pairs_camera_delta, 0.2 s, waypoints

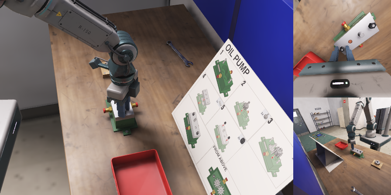R -67 37 1060, -1 73 69, 37 -64 68, 22. Camera 830, 1 -72 -69

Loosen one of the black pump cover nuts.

position x=+0 y=+0 z=+0 rotation rx=-0.5 ry=+22.3 rz=+20.8
